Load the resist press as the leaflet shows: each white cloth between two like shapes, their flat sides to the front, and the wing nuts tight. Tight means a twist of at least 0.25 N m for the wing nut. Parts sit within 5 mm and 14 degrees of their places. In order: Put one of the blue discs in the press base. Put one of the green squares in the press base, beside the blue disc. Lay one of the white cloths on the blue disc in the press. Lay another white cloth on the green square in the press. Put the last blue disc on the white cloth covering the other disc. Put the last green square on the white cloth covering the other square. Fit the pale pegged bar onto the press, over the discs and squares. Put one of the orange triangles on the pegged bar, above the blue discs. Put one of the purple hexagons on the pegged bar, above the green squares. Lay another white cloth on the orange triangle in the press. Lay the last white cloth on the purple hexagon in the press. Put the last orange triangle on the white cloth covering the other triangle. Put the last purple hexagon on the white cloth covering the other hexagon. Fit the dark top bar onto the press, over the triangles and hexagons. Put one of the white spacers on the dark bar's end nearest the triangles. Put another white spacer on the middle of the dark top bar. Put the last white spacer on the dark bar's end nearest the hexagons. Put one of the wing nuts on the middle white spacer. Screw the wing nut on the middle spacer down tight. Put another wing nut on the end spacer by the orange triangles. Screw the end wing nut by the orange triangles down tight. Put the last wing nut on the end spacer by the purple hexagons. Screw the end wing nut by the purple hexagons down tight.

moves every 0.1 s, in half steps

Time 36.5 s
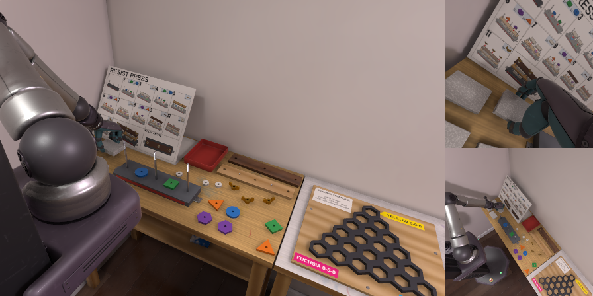C534 R401663482501600500546500589052t515513624i524580626m507580625r489542556l478542551e376541405

hold
hold
R502468498
R502434498
R504394497
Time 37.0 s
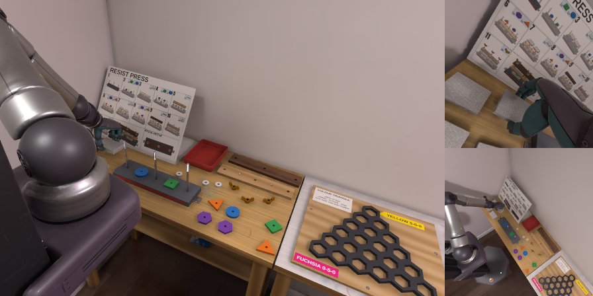C534 R401662482501600500546500589052t515513624i524580626m507580625r489542556l478542551e378537405

R507372493
R519362482e583380457
R536368466
R563394445
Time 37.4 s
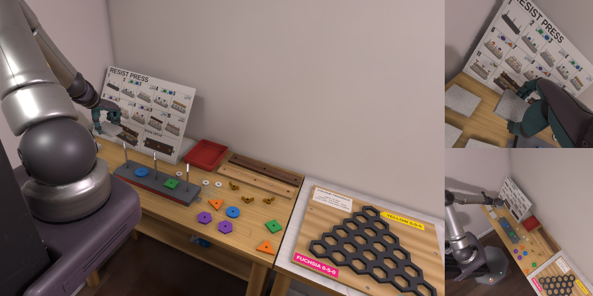C534 R403640480500600501546499589052t515513624i524580626m507580625r489542556l478542551e390519399

R585424424500498500500
R603456411500496500500
R612480405500494500500
R614500403498494500500e452506460
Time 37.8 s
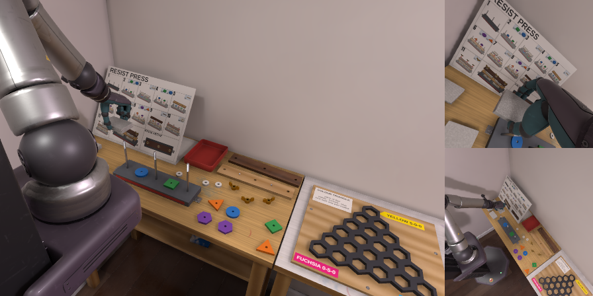C534 R418630468501600501544499590052t515513624i524580626m507580625r489542556l478542551e395509389

R612518403498494500500e423540480
R597548412e397586514
R582578427e387630546
R556606452e389668566
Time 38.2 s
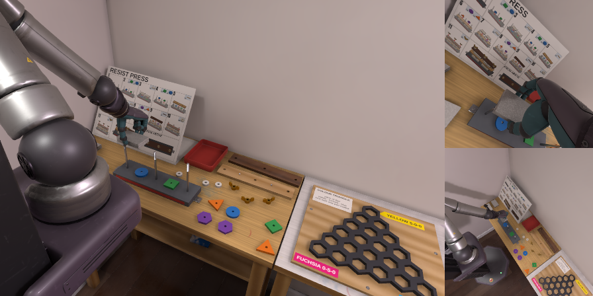C534 R432634455500600500542500591052t515513624i524580626m507580625r489542556l478542551e381519389

R536624475e408684571
R518626488e430674560
R509614494502500500500e456650545
R505586495e473612528
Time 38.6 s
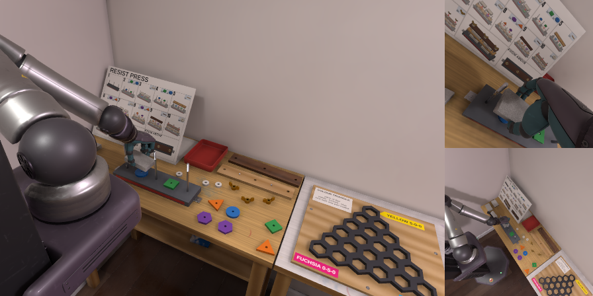C534 R438653451500600500542500591052t515513624i524580626m507580625r489542556l478542551e368546400

R503558495
R502530498
hold
R500504498
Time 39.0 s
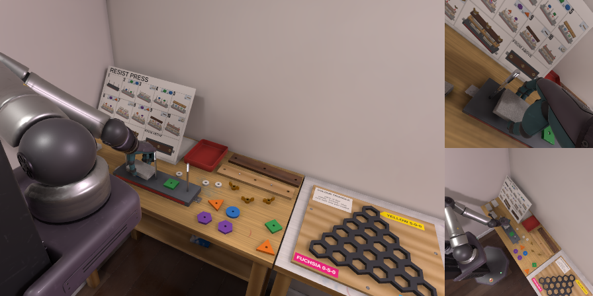C534 R438663451501600501542499591052t515513624i524580626m507580625r489542556l478542551e366555401

hold
hold
hold
R502498498t500505500i500497500m499498500
Rt500499500i500499500m500499500
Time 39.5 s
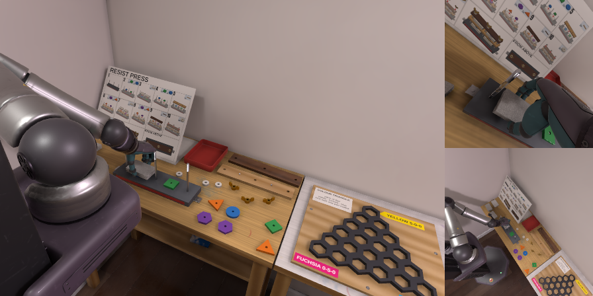C534 R438663451501600500542499591053t515513624i524580626m506580625r489542556l478542551e366556401

Rt500498500i500502500m500502500
R500494498t500496500i500504500m500504500
R500480498t500493500i500509500m500509500r500499502l500499501
R500458498i500507500m500507500r501497503l501497503
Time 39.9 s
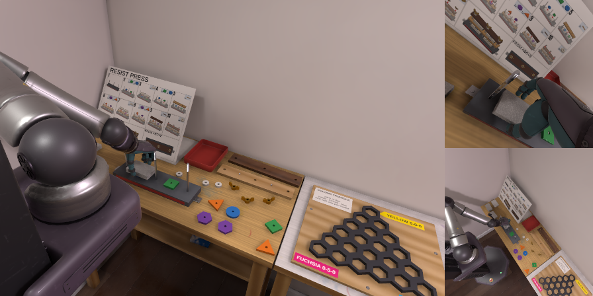C534 R438662451501600500542499591062t514508624i524585626m506585625r490542557l478542552e366555401

R500426498r500499506l500499503
R496400499t501499500r500500504l501499505
R478382502r500499503l501499504e547344440
R454382505500498500500r500500502l501499504e558334420
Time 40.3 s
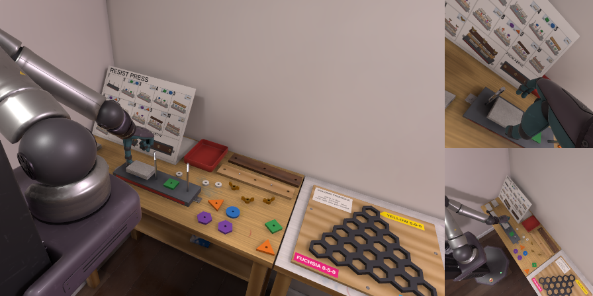C534 R436647451500600501542499591069t515504624i524589626m506589625r490540563l479539557e370538396

R423402511500496500500r500500502l500500502e558350409
R399428514500494500500r500500502l500500502
R378456520500494500500r500500502
R368476522500492500500
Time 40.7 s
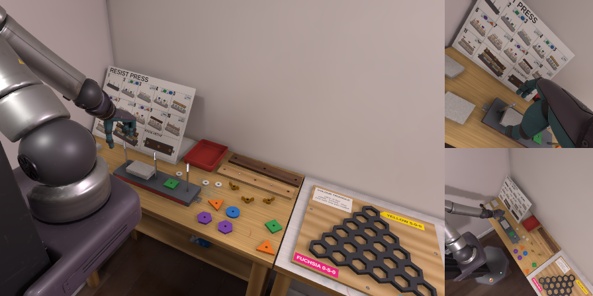C534 R420635454500600501540499592069t515504624i524589626m506589625r490540565l479539560e378518382

R364496522500492500500
R368514522
R383546517500496500500
R407578514
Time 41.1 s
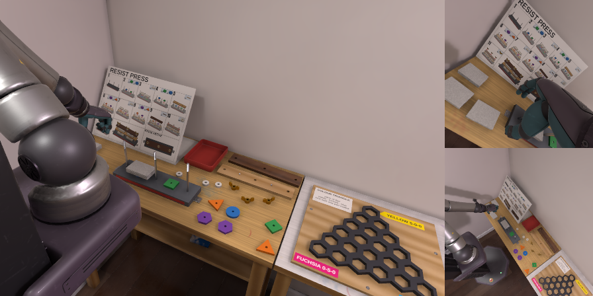C534 R400639458501600501537499593069t515504624i524589626m506589625r490540565l479539560e378516379

R438608508500498500500
R464620503
R488612500
R498592498
